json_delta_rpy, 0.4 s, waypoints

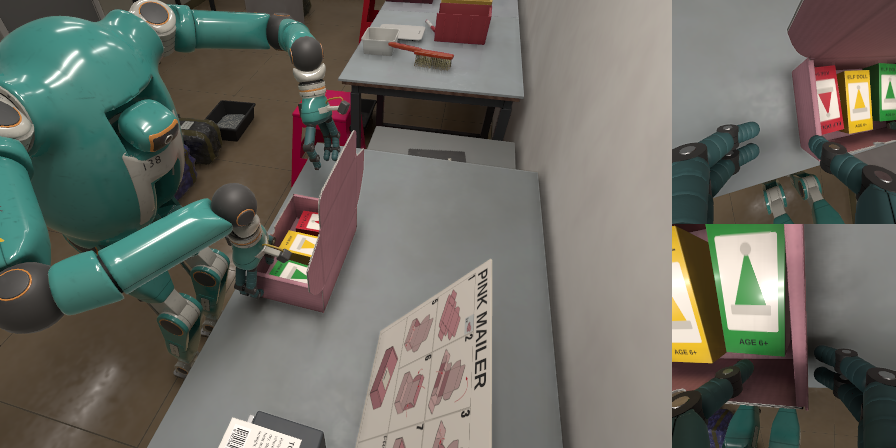R 447 -180 55, -4 17 -98, -6 -98 -17, 58, tips 0 -38 146, 12 37 147, -12 37 147. L 495 121 144, 20 -30 -93, -21 -94 25, 47, tips 0 32 145, 12 -31 147, -12 -31 146. Base. Camera 762 -645 726, -22 68 -70, 96 27 -3

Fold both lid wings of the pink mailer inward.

{"right": {"position": {"x": 16.2, "y": -44.4, "z": 74.1}, "rotation": {"roll": 3.9, "pitch": -10.8, "yaw": 1.5}, "grip": 0.40, "thumb": {"thumb_x": 0.0, "thumb_y": 4.0, "thumb_z": 0.0}, "index": {"index_x": 0.0, "index_y": -2.8, "index_z": 0.0}, "middle": {"middle_x": 0.0, "middle_y": -2.8, "middle_z": 0.0}}, "left": {"position": {"x": 34.2, "y": -4.8, "z": 31.2}, "rotation": {"roll": 4.9, "pitch": -1.3, "yaw": -11.9}, "thumb": {"thumb_x": 0.0, "thumb_y": 0.6, "thumb_z": -0.2}, "index": {"index_x": 0.0, "index_y": 0.1, "index_z": 0.1}, "middle": {"middle_x": 0.0, "middle_y": 0.5, "middle_z": 0.4}}, "base": {"forward": 0.1, "left": 0.0, "turn_left": 0.0}}
